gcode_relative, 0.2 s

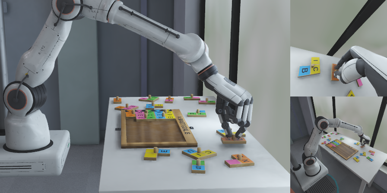R 738 -188 43, 0 1 -100, 91 -42 0, 0, tips 21 54 176, 25 82 178, 7 62 100, -14 57 90, -30 56 81. Base. Camera 384 -1474 448, 6 97 -22, 100 -6 0

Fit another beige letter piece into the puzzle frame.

G91 G1 X-3.1 Y2.3 Z22.1 A0.0 B0.1 C0.5 S0.0
M100 (index) -1.1 -0.3 0.7
M100 (middle) 0.3 -0.5 -2.3
M100 (ring) 0.1 -0.1 -1.7
M100 (little) 0.4 0.1 -1.8
